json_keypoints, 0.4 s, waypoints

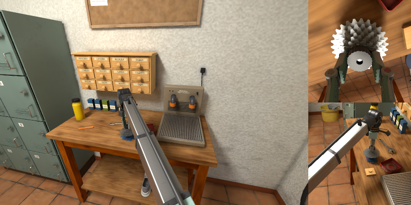R 732 533 104, 0 0 -100, -34 -94 0, 39. Base. Camera 45 190 606, 89 20 -41, 22 -98 0
{"arm": {"points": [731.9, 533.3, 224.3, 742.3, 561.1, 104.4, 722.1, 505.8, 104.2]}, "base": [0.0, 0.0, 0.000]}

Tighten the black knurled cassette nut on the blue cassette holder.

{"arm": {"points": [732.0, 533.5, 224.5, 756.6, 537.1, 104.5, 707.9, 529.5, 104.4]}, "base": [-0.2, 0.0, 0.000]}
